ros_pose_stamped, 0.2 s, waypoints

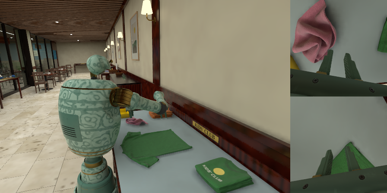R 625 -248 120, 19 -14 -97, 27 -94 19, 30. L 523 36 116, 20 3 -98, -95 -22 -20, 27. Base. Camera -707 -858 659, 83 50 -23, 51 -86 -3
right_pose: {position: {x: 0.6253, y: -0.2479, z: 0.1197}, orientation: {x: 0.982, y: 0.145, z: 0.084, w: 0.084}}
right_gripper: {position: 0.0297}
left_pose: {position: {x: 0.5234, y: 0.0364, z: 0.1161}, orientation: {x: -0.779, y: 0.619, z: -0.069, w: 0.073}}
left_gripper: {position: 0.0274}
base: {forward: 0.0000, left: 0.0000, turn_left: 0.000}

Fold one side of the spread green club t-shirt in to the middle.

right_pose: {position: {x: 0.6244, y: -0.2659, z: 0.1097}, orientation: {x: 0.996, y: -0.001, z: 0.058, w: 0.064}}
left_pose: {position: {x: 0.4941, y: 0.0074, z: 0.1061}, orientation: {x: -0.788, y: 0.609, z: -0.059, w: 0.063}}
left_gripper: {position: 0.0283}
